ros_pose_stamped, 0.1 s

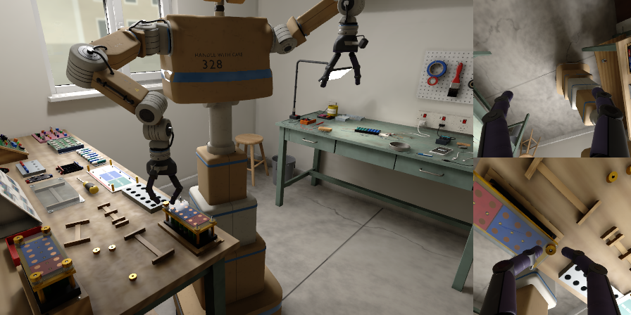R 302 -310 897, 0 0 -100, -49 -87 0, 30, tips 0 -24 146, 0 23 147. L 362 304 1242, 0 0 -100, 0 -100 0, 126, tips 0 75 146, 0 -74 147. Base. Camera 1157 -440 1371, -85 38 -36, 41 91 0
right_pose: {position: {x: 0.3018, y: -0.3096, z: 0.8975}, orientation: {x: -0.967, y: 0.253, z: 0.000, w: 0.001}}
right_gripper: {position: 0.0304}
right_thumb: {thumb_x: 0.0000, thumb_y: -0.0237, thumb_z: 0.1460}
right_index: {index_x: 0.0000, index_y: 0.0233, index_z: 0.1468}
left_pose: {position: {x: 0.3621, y: 0.3039, z: 1.2421}, orientation: {x: 1.000, y: 0.001, z: -0.001, w: 0.000}}
left_gripper: {position: 0.1261}
left_thumb: {thumb_x: 0.0000, thumb_y: 0.0746, thumb_z: 0.1460}
left_index: {index_x: 0.0000, index_y: -0.0740, index_z: 0.1466}
base: {forward: 0.0000, left: 0.0000, turn_left: 0.000}

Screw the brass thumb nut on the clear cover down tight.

right_pose: {position: {x: 0.3022, y: -0.3095, z: 0.8973}, orientation: {x: -1.000, y: 0.017, z: 0.001, w: 0.001}}
right_gripper: {position: 0.0305}
right_thumb: {thumb_x: 0.0000, thumb_y: -0.0241, thumb_z: 0.1456}
right_index: {index_x: 0.0000, index_y: 0.0239, index_z: 0.1464}
left_pose: {position: {x: 0.3621, y: 0.3038, z: 1.2422}, orientation: {x: 1.000, y: 0.001, z: -0.001, w: 0.000}}
base: {forward: -0.0001, left: 0.0000, turn_left: 0.000}
